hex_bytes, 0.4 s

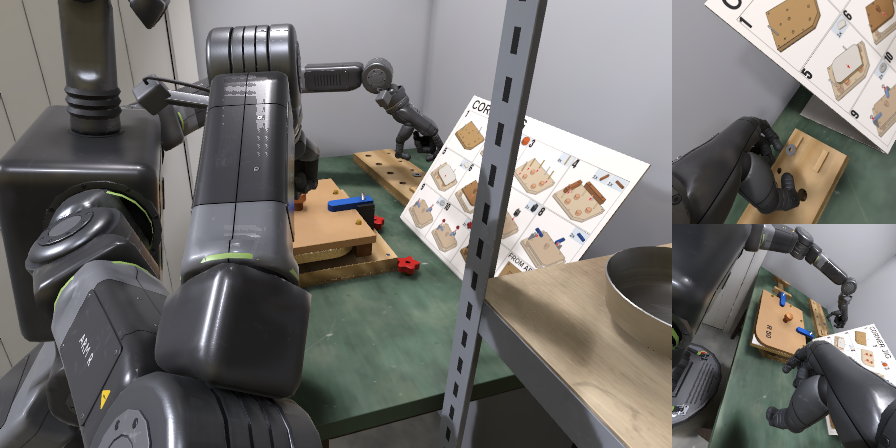R -75 268 516, 0 100 0, 5 0 100, 35, tips 15 12 124, 15 81 125, 6 43 75, -10 40 67, -21 39 59. L 197 401 1071, 0 100 1, -99 0 13, 20, tips 16 -22 106, 17 -71 108, 6 -43 74, -10 -40 66, -21 -39 60. Base. Camera 492, 0 47 88, 100 -1 0

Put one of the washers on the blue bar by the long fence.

7FA7F6802800800800A398008008008008008008008008008008008008008008007B561A9807D582F69BCB3800800800800800800800800800800800800800800800800800800
